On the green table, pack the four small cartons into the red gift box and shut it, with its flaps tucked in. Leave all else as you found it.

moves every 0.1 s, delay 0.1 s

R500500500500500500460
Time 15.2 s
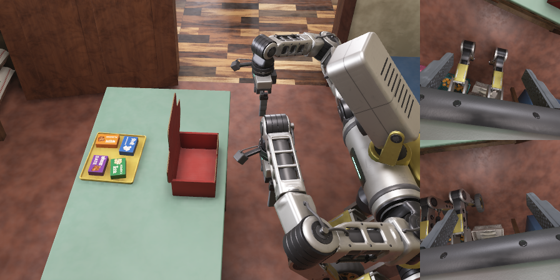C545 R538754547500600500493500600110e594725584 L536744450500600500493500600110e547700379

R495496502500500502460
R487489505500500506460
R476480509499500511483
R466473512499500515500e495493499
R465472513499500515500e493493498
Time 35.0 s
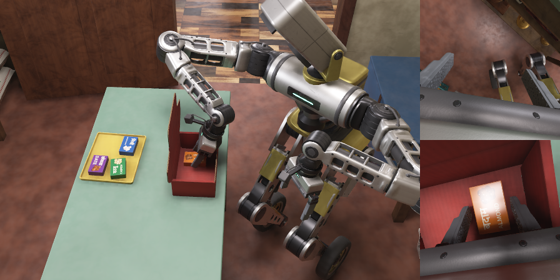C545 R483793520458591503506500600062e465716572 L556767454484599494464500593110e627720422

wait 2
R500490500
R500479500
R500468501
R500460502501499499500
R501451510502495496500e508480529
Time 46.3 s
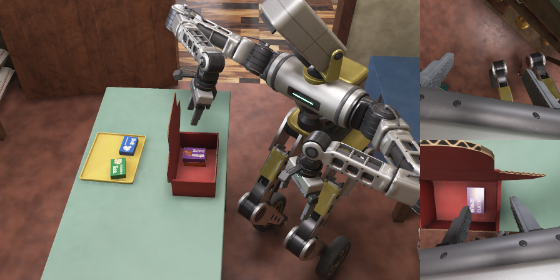C545 R481751536472596495473497596062e474711606 L556767454484599494464500593110e627720422

R479474533496474494500
R472482528494474495503
R466491520493474496500
R462499512492474498500
R458507500491474500500
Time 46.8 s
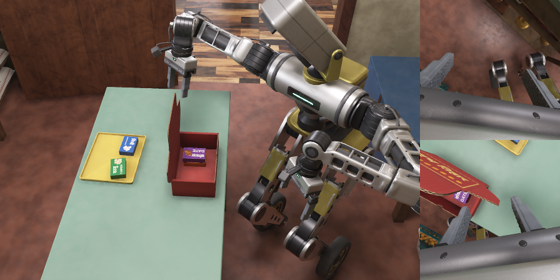C545 R466743549489596474432512572065e483729623 L556767454484599494464500593110e627720422

R455514488491473501500
R454522475491473503500
R455528466491475505500
R458532462493477506500
R461533461495478506500e481479471
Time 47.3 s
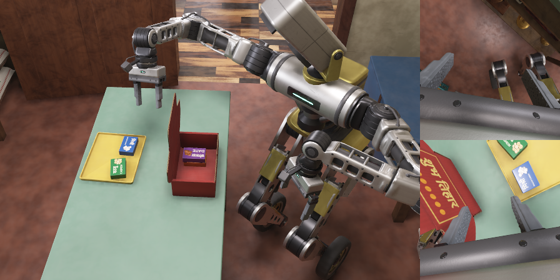C545 R443754536501590457406516531065e479726618 L556767454484598494464500593110e627720422

R463535460497479507500e479478464
R464536461499480508500e479482458
R466538462501481508500e478490450
R469536464501483508500e481496449
R476529471501488507500
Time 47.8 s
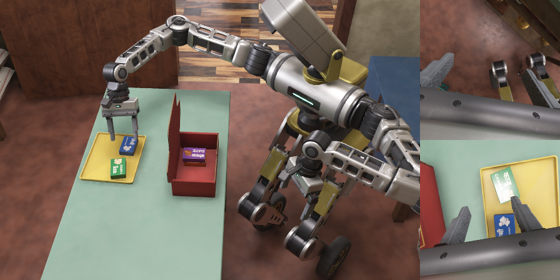C545 R424773516506590456400505496065e468718595 L556767454484599494464500593110e627720422

R484520479502492506500
R492510488501496503500
hold
hold
hold
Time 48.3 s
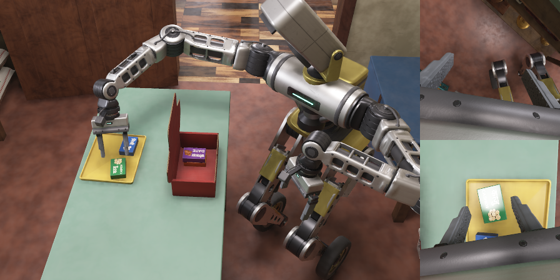C545 R420778511505591458401500488065e466719586 L556767454484598494464500593110e627720422

R501508500
R501517501
R501522501
R500523500
R500522500
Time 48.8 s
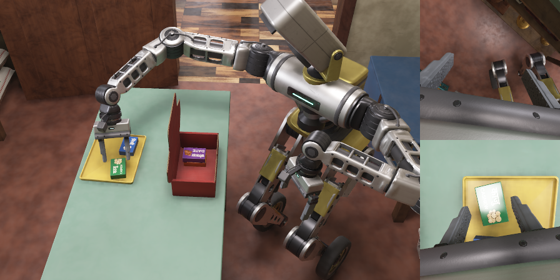C545 R420786511505591458401500488065e465722586 L556767454484599494464500593110e627720422

R500520500
R500516500
R500512500
R500507500
R500503500
